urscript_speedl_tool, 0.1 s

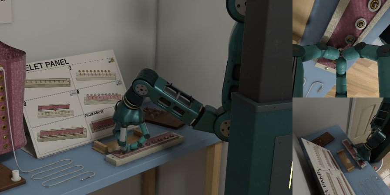R -40 611 1389, 0 100 0, 69 0 -73, 8, tips 0 -13 135, 10 6 135, -10 6 135. Base. Camera 1391, 1 30 95, 100 -3 0

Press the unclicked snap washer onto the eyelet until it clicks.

speedl(in_tool([0.000, 0.000, 0.000, 0.00, 0.00, 0.00]), a=5)
rq_move(250)
set_thumb([0.000, -0.006, 0.010])
set_index([0.008, 0.010, 0.016])
set_middle([-0.012, 0.005, 0.016])
set_base([0.000, 0.000, 0.00])
